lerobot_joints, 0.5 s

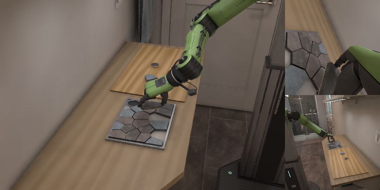R joints -11 47 94 -84 63, 336 -558 79, -31 -24 -92, 47 -88 7, 51, tips 15 5 125, 15 97 126, 7 45 64, -10 42 56. Torso joints 847. Base. Camera 1289 -312 732, -81 -24 -53, -29 96 1
{"j1.pos": -10.8, "j2.pos": 47.0, "j3.pos": 94.1, "j4.pos": -84.5, "j5.pos": 63.4, "grip.pos": 53, "thumb_x.pos": 14.9, "thumb_y.pos": 5.0, "thumb_z.pos": 124.8, "index_x.pos": 14.9, "index_y.pos": 96.5, "index_z.pos": 126.0, "middle_x.pos": 6.6, "middle_y.pos": 44.8, "middle_z.pos": 63.5, "ring_x.pos": -10.0, "ring_y.pos": 42.3, "ring_z.pos": 56.3, "t1.pos": 846.7, "forward.pos": 0.0, "left.pos": 0.0, "turn_left.pos": 0.0}

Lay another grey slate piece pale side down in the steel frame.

{"j1.pos": -1.3, "j2.pos": 41.7, "j3.pos": 91.4, "j4.pos": -104.4, "j5.pos": 70.1, "grip.pos": 37, "thumb_x.pos": 15.7, "thumb_y.pos": 22.4, "thumb_z.pos": 124.4, "index_x.pos": 15.7, "index_y.pos": 79.8, "index_z.pos": 127.4, "middle_x.pos": 6.6, "middle_y.pos": 44.3, "middle_z.pos": 63.8, "ring_x.pos": -10.0, "ring_y.pos": 42.4, "ring_z.pos": 56.2, "t1.pos": 846.7, "forward.pos": 0.0, "left.pos": 0.0, "turn_left.pos": 0.0}
